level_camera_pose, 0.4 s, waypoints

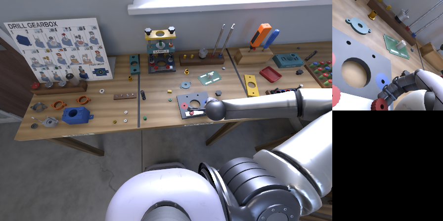R 196 573 297, 0 100 0, 39 0 92, 17, tips 13 24 104, 20 53 105, 6 54 105, -9 34 53. Base. Head -6 63. Camera 614, 0 89 45, 100 0 0
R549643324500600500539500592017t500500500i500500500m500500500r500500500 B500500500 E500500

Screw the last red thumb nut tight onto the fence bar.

R550643324500600500580500561001t500516495i499494498m499491497r500500498 E500499
